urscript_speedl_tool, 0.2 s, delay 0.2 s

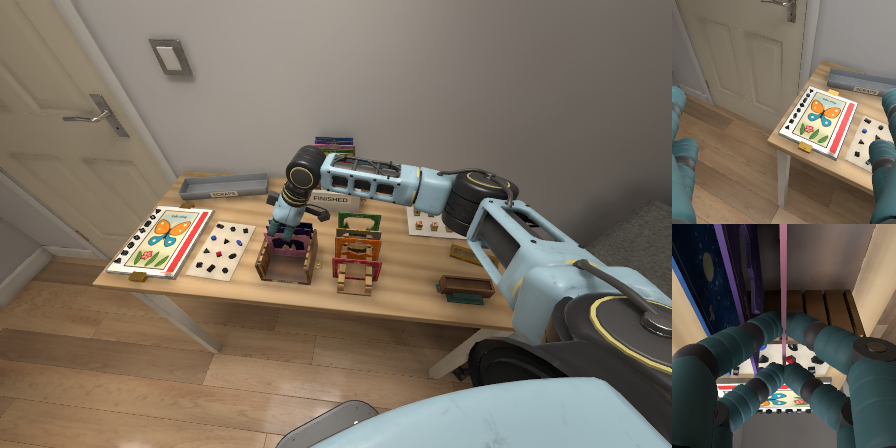R -143 496 405, -40 92 3, -10 -1 -99, 0, tips 19 -6 131, 19 7 131, -19 6 130, -19 -5 130. L -514 175 87, -34 36 87, 93 -1 37, 112, tips 19 66 131, 19 -66 131, -19 -66 131, -19 66 131. Base. Head -24 49. Camera 1419, 0 75 66, 100 0 0

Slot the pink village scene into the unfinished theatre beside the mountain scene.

speedl(in_tool([0.001, 0.005, 0.000, 0.00, 0.00, 0.00]), a=5) # right
rq_move(255) # right
set_thumb([0.000, -0.036, 0.010]) # right
set_index([0.000, 0.056, 0.020]) # right
set_middle([0.000, 0.046, 0.015]) # right
set_ring([0.000, -0.046, 0.015]) # right
speedl(in_tool([0.000, 0.000, 0.000, 0.00, 0.00, 0.00]), a=5) # left
rq_move(0) # left
set_thumb([0.000, 0.000, 0.000]) # left
set_index([0.000, 0.000, 0.000]) # left
set_middle([0.000, 0.000, 0.000]) # left
set_ring([0.000, 0.000, 0.000]) # left
set_base([0.000, 0.000, 0.00])
set_head([0.00, 0.00])
